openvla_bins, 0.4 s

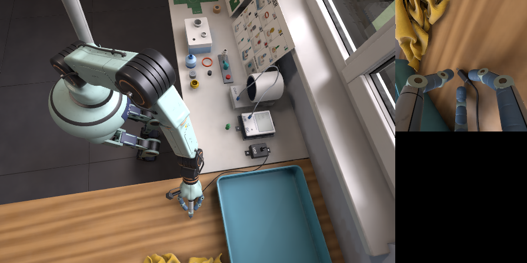R -28 319 826, -1 91 42, -5 -42 91, 28, tips 0 -22 147, 19 11 146, -19 11 146. Base. Camera 913, 3 -33 -94

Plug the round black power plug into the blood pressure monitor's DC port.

128 136 132 126 130 130 51 128 128 128 128 128 128 128 128 128 128 128 128
